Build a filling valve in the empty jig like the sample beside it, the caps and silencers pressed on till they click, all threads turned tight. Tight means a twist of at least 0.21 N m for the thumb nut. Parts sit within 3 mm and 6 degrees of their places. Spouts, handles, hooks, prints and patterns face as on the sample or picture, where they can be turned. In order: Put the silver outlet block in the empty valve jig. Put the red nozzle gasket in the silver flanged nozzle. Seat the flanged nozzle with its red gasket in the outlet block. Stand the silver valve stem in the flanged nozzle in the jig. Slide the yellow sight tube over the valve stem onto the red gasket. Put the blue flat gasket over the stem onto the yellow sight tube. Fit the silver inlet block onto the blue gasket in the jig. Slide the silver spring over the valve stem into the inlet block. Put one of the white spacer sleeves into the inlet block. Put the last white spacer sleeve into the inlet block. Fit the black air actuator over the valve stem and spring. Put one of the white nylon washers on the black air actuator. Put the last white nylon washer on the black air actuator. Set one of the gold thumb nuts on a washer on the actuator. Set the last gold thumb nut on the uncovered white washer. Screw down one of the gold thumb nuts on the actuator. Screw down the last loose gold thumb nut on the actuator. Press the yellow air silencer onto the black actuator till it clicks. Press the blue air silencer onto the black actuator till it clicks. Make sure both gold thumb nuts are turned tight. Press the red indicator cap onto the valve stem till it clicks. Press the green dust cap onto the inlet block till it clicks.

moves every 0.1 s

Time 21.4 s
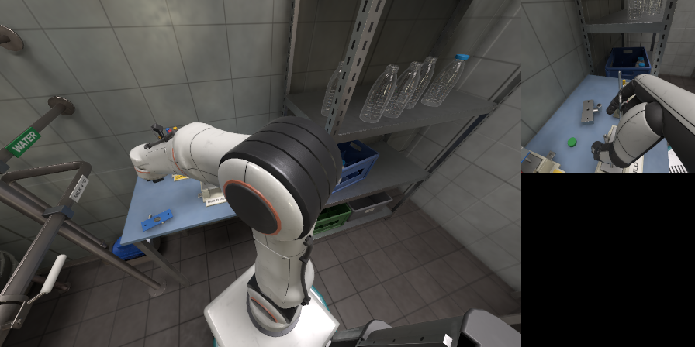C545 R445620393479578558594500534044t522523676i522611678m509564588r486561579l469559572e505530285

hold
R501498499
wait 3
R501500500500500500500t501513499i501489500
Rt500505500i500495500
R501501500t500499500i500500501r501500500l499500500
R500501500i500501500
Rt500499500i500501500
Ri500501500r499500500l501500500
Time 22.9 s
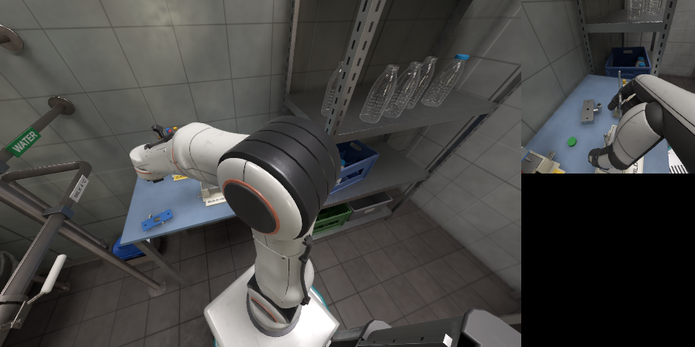C545 R445620393479578558594500534067t522507677i521627678m509563596r486558586l470556577e505530285

Ri500502500m500500508r500499503
Rt500501500i500499500m500499507r500500503l500500502
Rm500499506l500500502
Rr500500503l500500502
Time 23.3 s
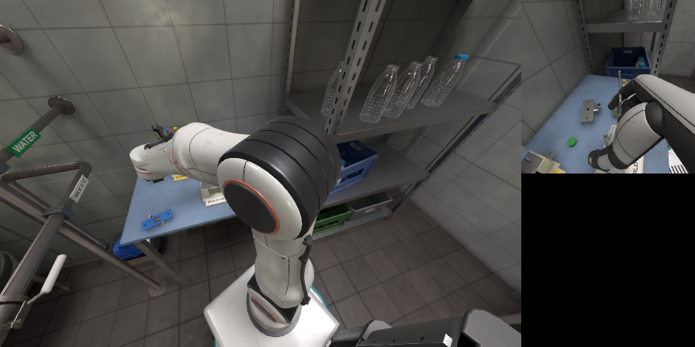C545 R445620393479578558594500534066t521507677i521627678m509562605r486558590l469556580e505530285

R502499499r500500503l501500502
Rr499500503l501500502
Rr499500503l501500502
R501500499l500500502
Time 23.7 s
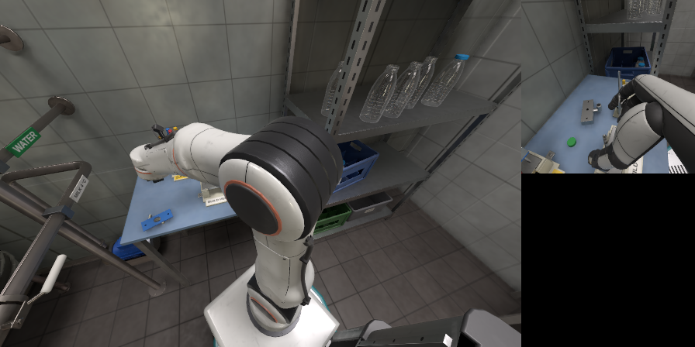C545 R445620393479578558594500534066t521507677i521627678m509562605r486558593l470556583e505530285

hold
Rl501499501
R501499500
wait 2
R501488500i500499500
R501475499t500506500i500494500
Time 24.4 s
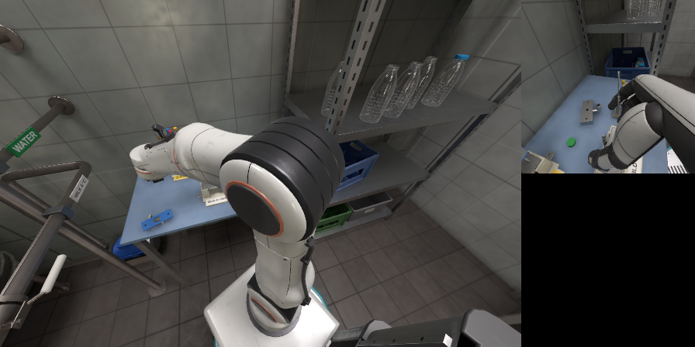C545 R446618393479578558594500534066t521507677i521626678m509562605r485557594l470555584e506530284

R501465499t500511500i500489500
R502461500t500510500i500489500
R507464502499502500500t500508497i500489492
R515472503498504500500t500508491i501488484
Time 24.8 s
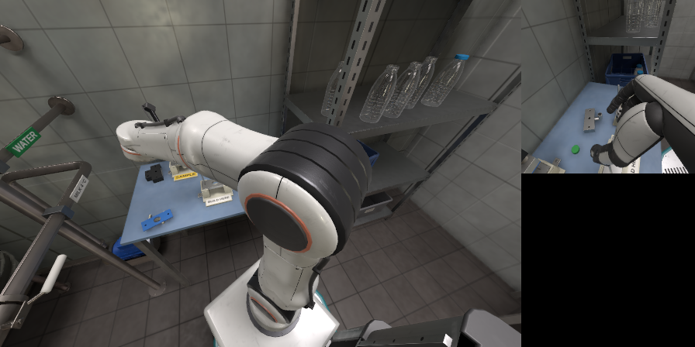C545 R447602393479579558594500533047t521519676i521612676m509562605r485557594l470555584e511530281

R525482505495506500500t501510484i502489480
R534489506493508500500t501506488i501497491
R543498508492510499500t500503493i501498495
R549505509491512499500t501505492i500500501
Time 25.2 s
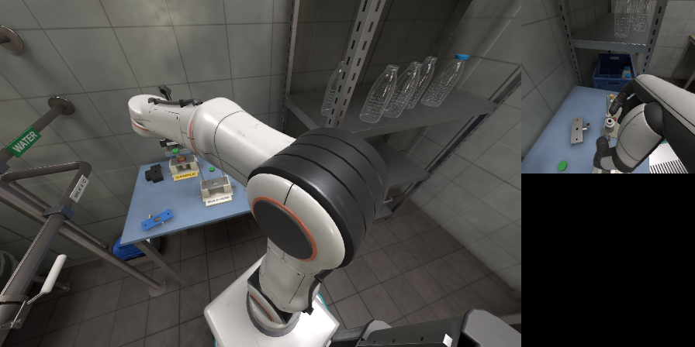C545 R461598395485584552597503522032t522529661i523602659m509562605r485557594l470555584e512530279

R550511510490513499500t501503495i500499497
R550515510490513499500
R549519509491512499500t500500499i500500498
R549522509491512499500
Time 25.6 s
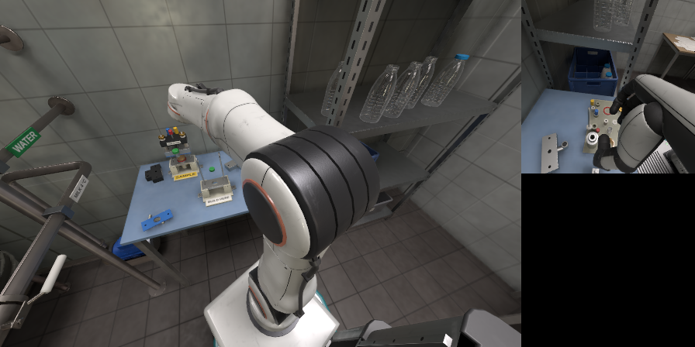C545 R483604399494591540600505504029t523532656i523601656m509562605r485557594l470555584e510530281

R546525509491512499500
R545528509491512499500
R543530508492511499500
R542533508492510498500
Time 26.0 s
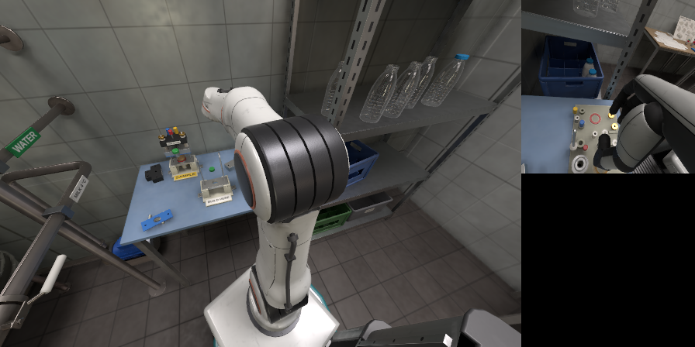C545 R503616402499596528599505486028t523532655i523601656m509562605r485557594l470555584e507531290

R539536508493509498500
R536539507493509499500
R532542506494508499500
R527545505495506499500
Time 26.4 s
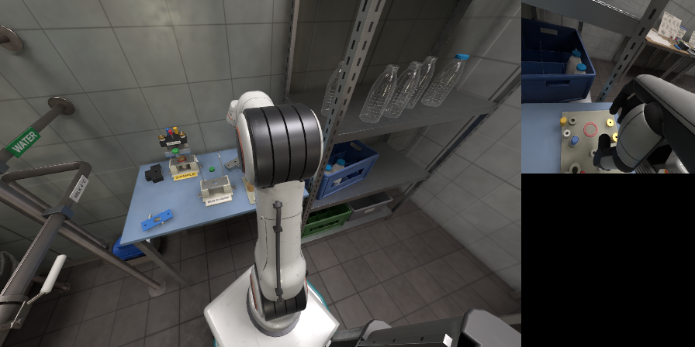C545 R519633405503598517596502473028t523532655i523601656m509562605r485557594l470555584e505533303

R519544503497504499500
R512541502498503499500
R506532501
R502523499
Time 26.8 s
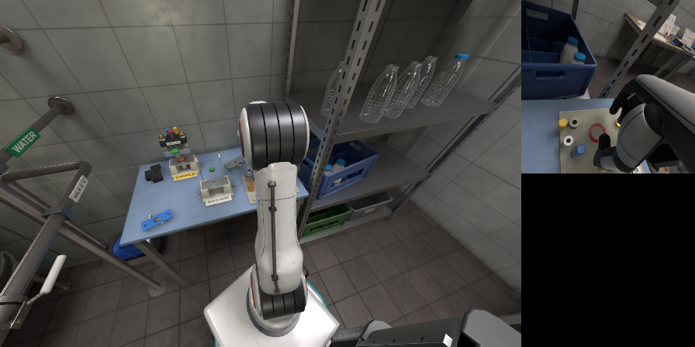C545 R525651406504599513595500469028t523532655i523601656m509562605r485557594l470555584e505537314

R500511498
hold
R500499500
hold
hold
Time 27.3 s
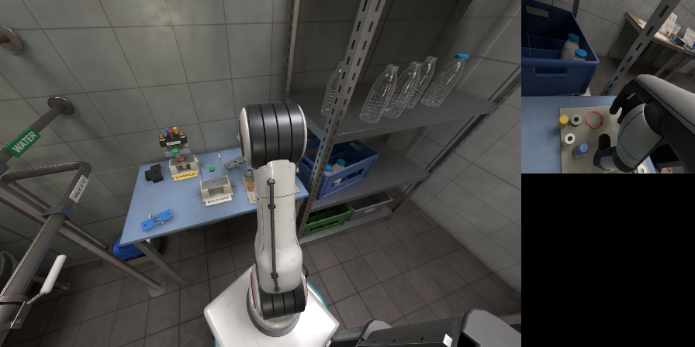C545 R525654406504599513595500469028t523532655i523601656m509562605r485557594l470555584e504537315

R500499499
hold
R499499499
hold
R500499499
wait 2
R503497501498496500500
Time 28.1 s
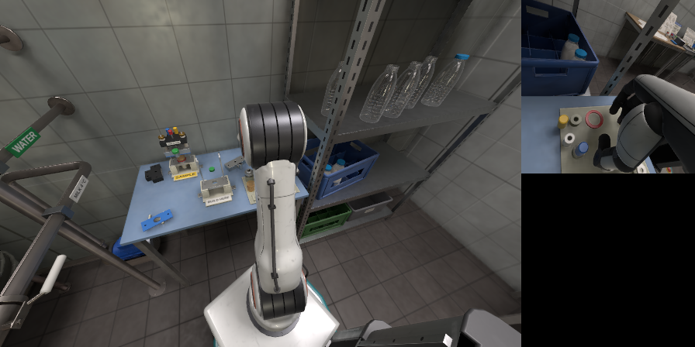C545 R525654405504599513595500469028t523532655i523601656m509562605r485557594l470555584e504537315

R506496503497490500500
R509497505495485501500
R511500507494482501500
R511503507494481501500
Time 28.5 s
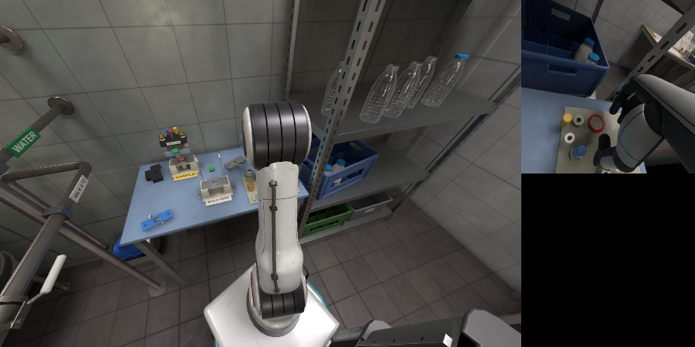C545 R529653408501600506599499489028t523532655i523601656m509562605r485557594l470555584e506537314

R510505506494482500500
R507507504496487500500
R503509502499493500500
R501506500
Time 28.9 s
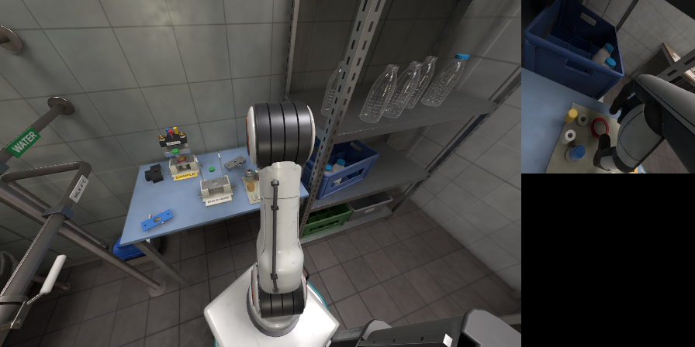C545 R532657409500600499600500509028t523532655i523601656m509562605r485557594l470555584e507537314

hold
R500499499500500500500
hold
hold
R501505500
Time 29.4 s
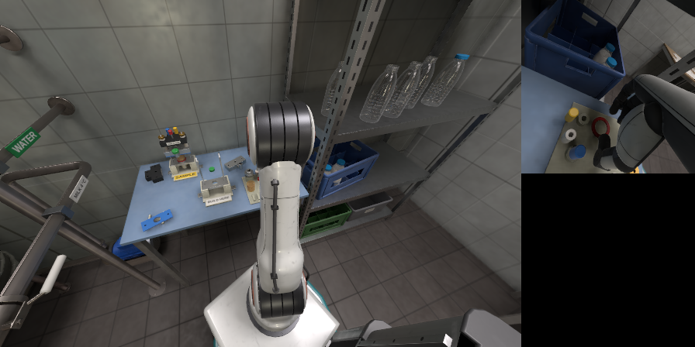C545 R532657409500600500600500510028t523532655i523601656m509562605r485557594l470555584e507537314

R501511500
R500512500
R500509499
R500505499
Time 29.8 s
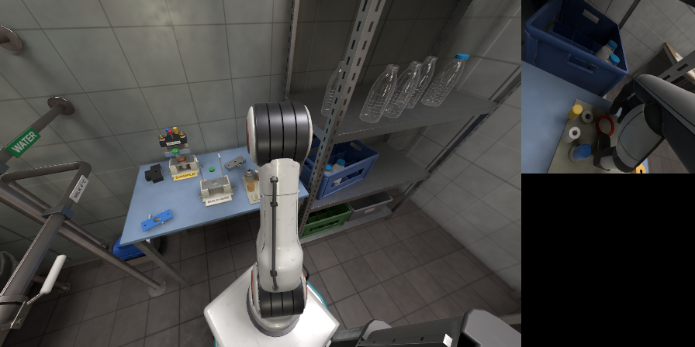C545 R532662409500600499600500509028t523532655i523601656m509562605r485557594l470555584e507538317

hold
hold
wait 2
R500501499
hold
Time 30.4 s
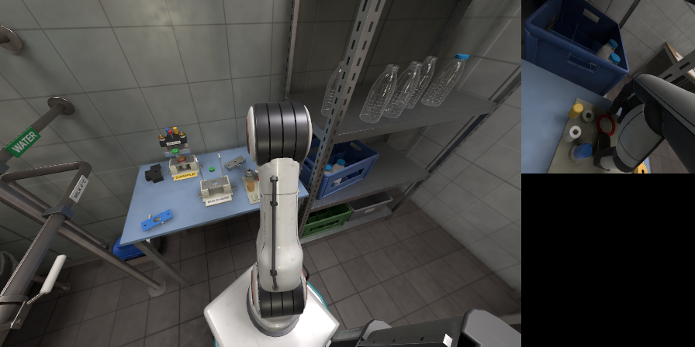C545 R532663409500600500600500509028t523532655i523601656m509562605r485557594l470555584e507538317

R500501500
R500501500
Ri500500501
R500501499
Rt500500499
Ri500500501
hold
Rt501505501i500498501
Rt501507501i500495501
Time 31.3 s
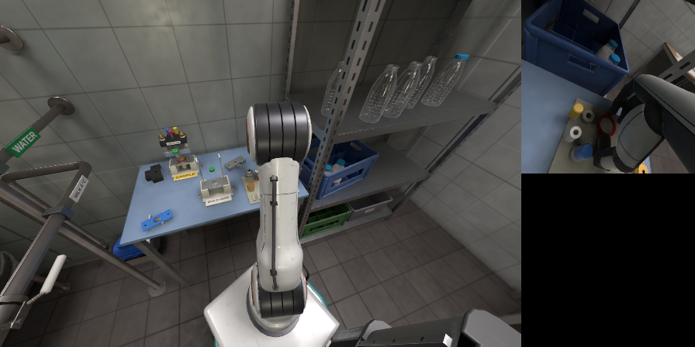C545 R532663410500600500600500509027t523533654i523600656m509562605r485557594l470555584e507538318

hold
Ri501495500
Rt500499499i500499499
Rt500501498i500497498m500500497r500500497l500501498
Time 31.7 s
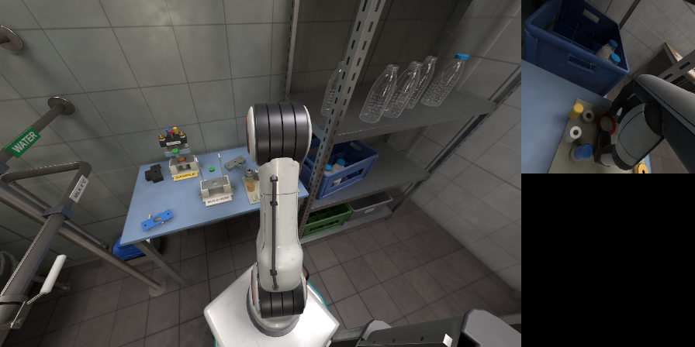C545 R532663410500600500600500509021t524537655i524596656m509562605r485557594l470555584e507538318

R500501499t500502498i500497499m500499495r500500496l501500496
R500500499t500504499r500500496l501501496
Rm500500495r500500496l501501496
R500501499m500500495r500500496l501501497
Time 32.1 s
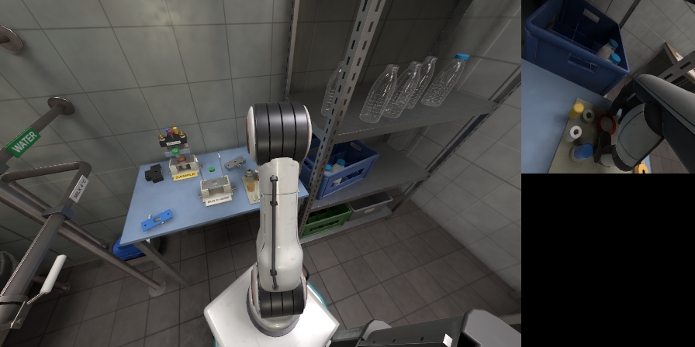C545 R532663409500600500600500509021t524537654i524596656m509562598r486557588l470557579e507538318

Rm500500496r500501496l500501497
Rm500500496r500501496l500501497
hold
Rm500501497r500501497l500501498
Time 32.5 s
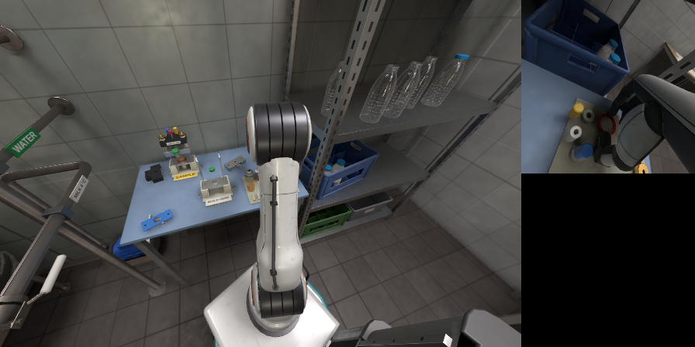C545 R532663410500600500600500509021t524537654i524596656m509562593r486558584l469558575e507538318

hold
Rm500501498r500502498
R500500499
R500498499
R500495499
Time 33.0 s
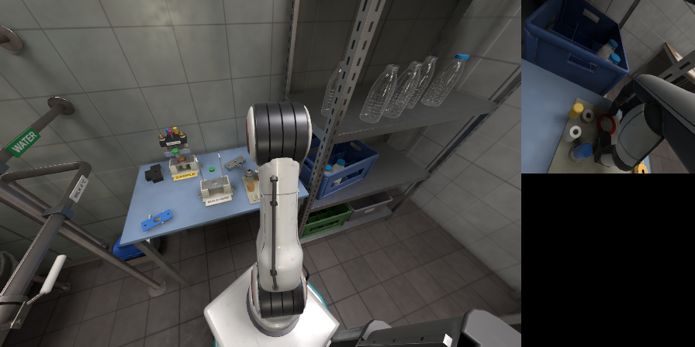C545 R532663409500600500600500509021t524537654i524596656m509563591r486560582l469558574e507538317

R500492499
R497488496
R494484490500501500500t500502499m500500501
R488483483500502500500m500500503r500499502l501499502
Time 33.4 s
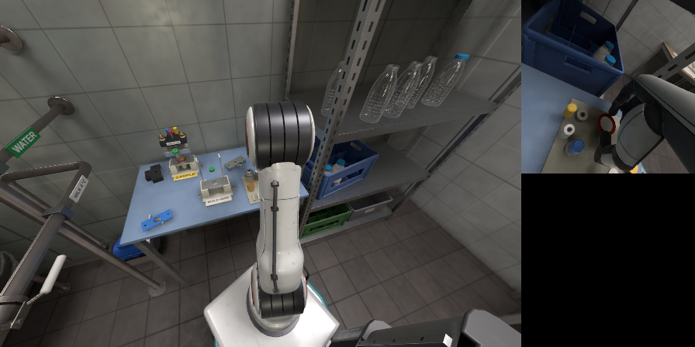C545 R530657406500600500600500508021t524537654i524596656m509563592r486560582l469558574e507536314

R482483477500503500500m500500504
R475483471500505500500i500498500r500499502l501499502
R470484470499506500500t501502500
R467485475499506501500t501503499i501497499
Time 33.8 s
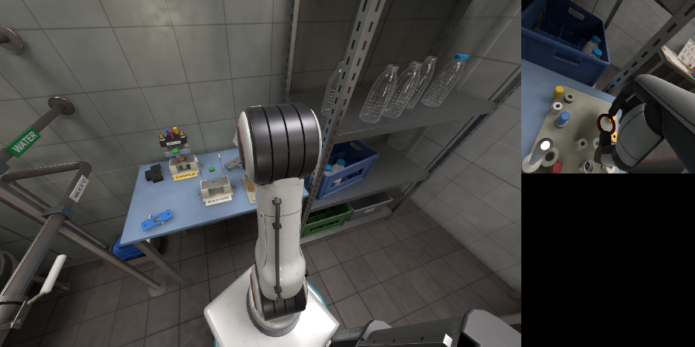C545 R519650395501600501600499501021t524537654i524596657m509563595r486559585l470557577e505533303

R466487481499507501500i501496498m500500499r499501499
R466488490499507501500t500504499m500500498r499501498l500501499
R466489498499506501500m500500497l500501498
R466491506498506501500i500496499r500501498
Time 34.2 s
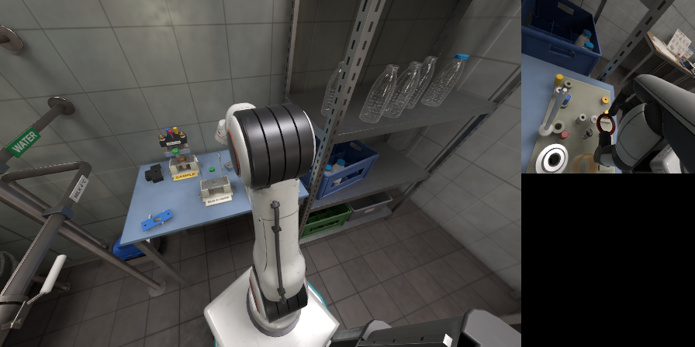C545 R504645391501600501600500491021t524537655i524596656m509563593r485560583l469558575e503533302

R466492513499507501500
R467493521499507501500
R469495525499506501500
R474497526500504501500
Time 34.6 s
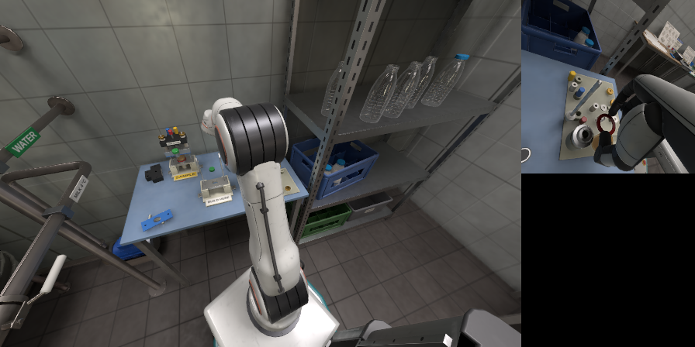C545 R490642400501600499598499481021t524537655i524596657m509563592r486560582l469558575e496537313

R481499523500503501500
R488504516500502501500
R494508509
R498505504
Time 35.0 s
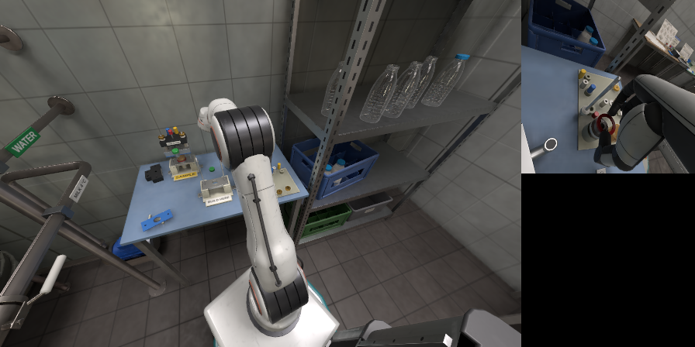C545 R485644406501600499598499479021t524537655i524596657m509563592r486560582l469558575e492542321

Rt501503499r500500499
Rt500502500i500497499m500500501r500500501l501500501
Rm500500502r500499502l501499502
R500500499m500500503r500499503
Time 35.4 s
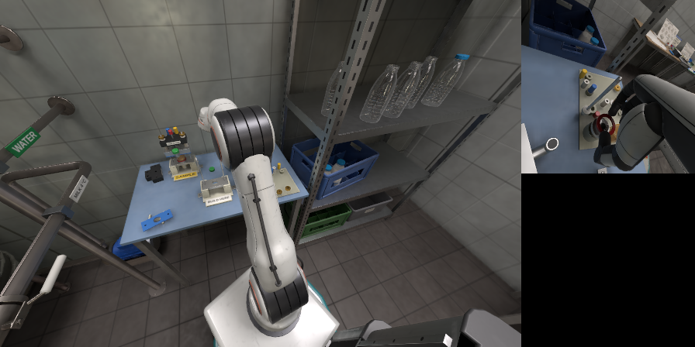C545 R485644407500600499598500479021t524537655i524596657m509563594r486559584l470557576e492542321

R500502499l501499502
R501503499
R501504499
R501504499
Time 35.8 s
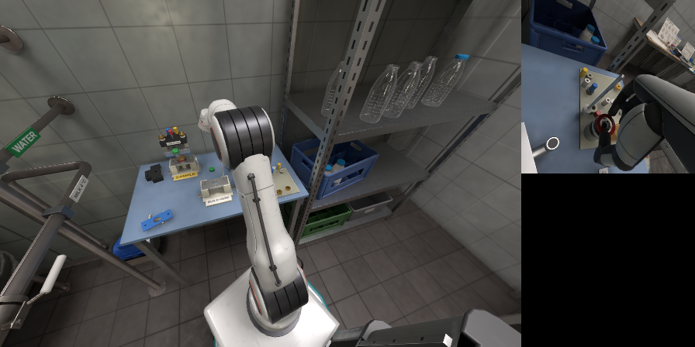C545 R485646407500600499598500479021t524537655i524596657m509563595r486559585l470557577e492542322

R501505499
R501505499
R500505500
R500504500
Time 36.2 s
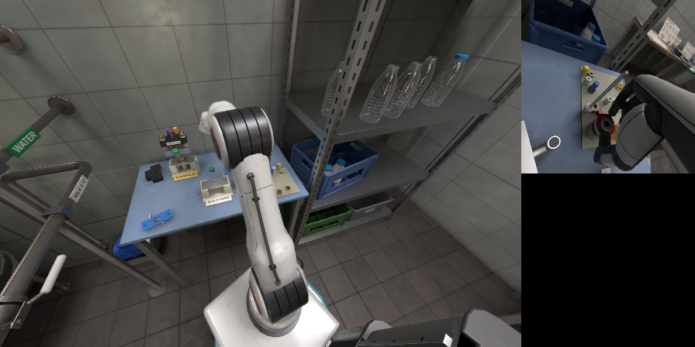C545 R485648407500600499598500479021t524537655i524596657m509563595r486559585l470557577e491543322

R500503499
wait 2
Rm500499501
Rt500501500i500499500m500500501
Rt500499500i500501500m500501500
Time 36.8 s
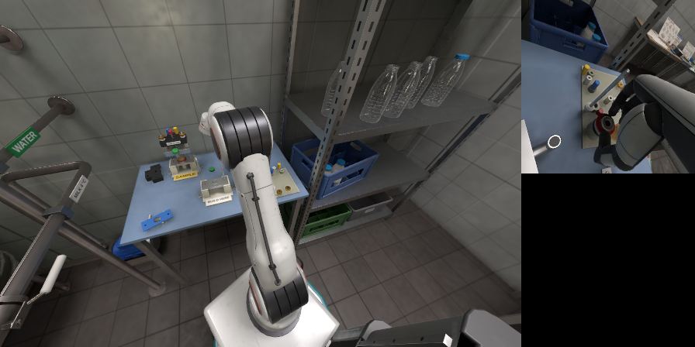C545 R485649407500600500598500479021t524537655i524595656m509562596r486559585l470557577e491543323

Rm500501499
Rt500498500i500502500
Rt500497500i500503500
Rt499496500i499504500m500499501r500500501l500500501
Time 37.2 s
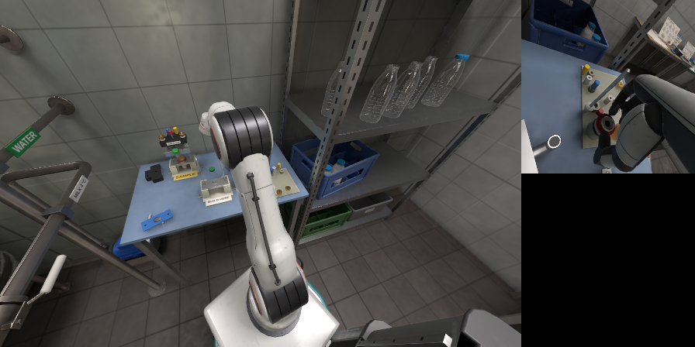C545 R485649407500600499598500479026t524534655i524598656m509563595r486559585l470557577e491543323

Rm500499505r500500503l500499502
Rm500499507l500500504
Rm500500507r500500503l500500504
Rr500500503
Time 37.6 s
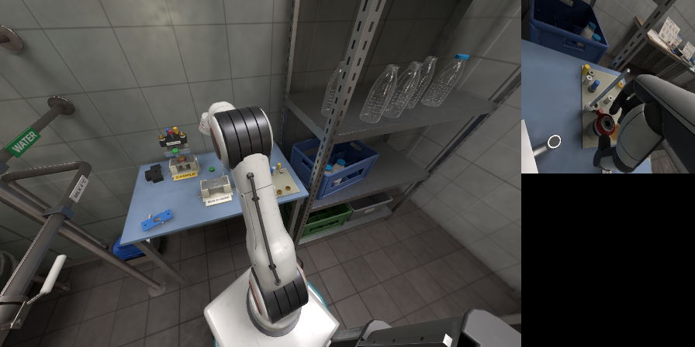C545 R485649407500600499598500479029t523532655i523601656m509562603r486559589l469556582e491543323

Rm500500503r500500503l501500502
Rr500500503l501500502
Rr500499502
Rl500499501
Rr500499501
R501496499r500499501
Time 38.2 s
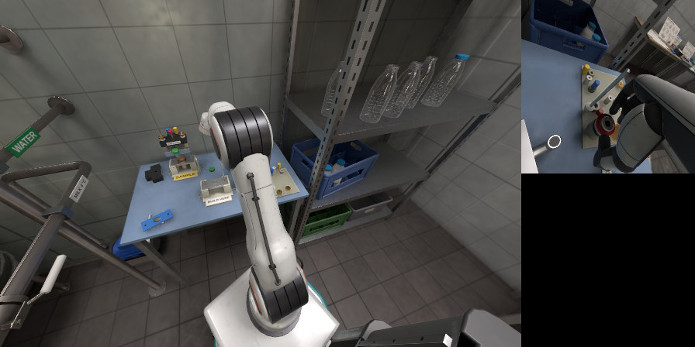C545 R485649407500600499598500479029t523532655i523601656m509562605r486558593l469555584e491543323

R501491499
R501486499
R501483500
R500486500
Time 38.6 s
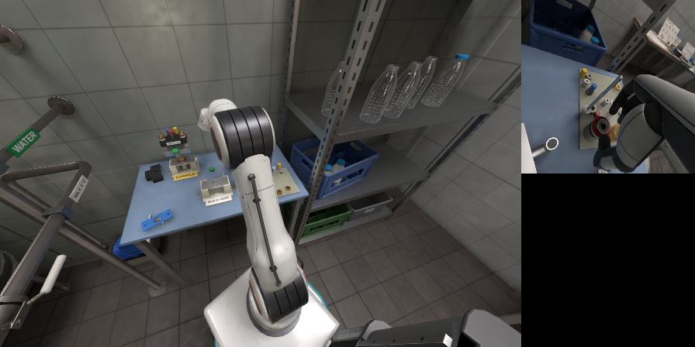C545 R485644407500600500598500479029t523532655i523601656m509562605r486557594l469555584e492542321

hold
hold
R501500499
hold
